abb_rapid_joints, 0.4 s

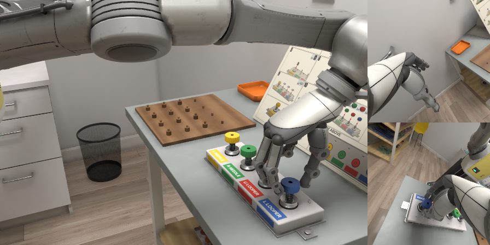R joints 94 52 -106 49 130 -114 -163, 653 -453 887, 0 0 -100, -99 12 0, 31, tips 15 27 135, 26 74 135, 6 74 135, -11 44 71. L joints 62 77 -23 123 79 -98 55, 584 339 1087, 0 0 -100, -100 0 0, 104, tips 9 10 133, 25 -112 135, 6 -113 135, -11 -113 131. Torso joints 571. Base. Camera 381 -900 1222, 20 89 -41, 97 -24 -4
T_ROB_R: MoveAbsJ [94.5,52.2,-106.5,48.7,129.8,-114.1,-162.5], vmax, fine, tool0;
T_ROB_R: g_MoveTo 31.0;
T_ROB_R: Set_thumb [14.6,26.9,134.5];
T_ROB_R: Set_index [26.0,73.7,135.0];
T_ROB_R: Set_middle [6.5,74.5,135.4];
T_ROB_R: Set_ring [-10.5,43.8,71.3];
T_ROB_L: MoveAbsJ [62.1,77.3,-23.3,123.2,78.7,-97.9,55.0], vmax, fine, tool0;
T_ROB_L: g_MoveTo 103.7;
T_ROB_L: Set_thumb [8.8,10.0,133.1];
T_ROB_L: Set_index [24.9,-112.4,134.9];
T_ROB_L: Set_middle [6.5,-112.6,135.3];
T_ROB_L: Set_ring [-11.3,-113.3,131.3];
Set_torso [571.2];
Set_base [0.0,0.0,0.0];

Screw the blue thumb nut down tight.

T_ROB_R: MoveAbsJ [94.2,52.2,-106.4,48.5,129.9,-114.1,-162.2], vmax, fine, tool0;
T_ROB_R: g_MoveTo 20.5;
T_ROB_R: Set_thumb [15.7,33.3,134.5];
T_ROB_R: Set_index [26.0,69.1,135.7];
T_ROB_R: Set_middle [6.5,69.1,135.4];
T_ROB_R: Set_ring [-10.5,43.8,71.4];
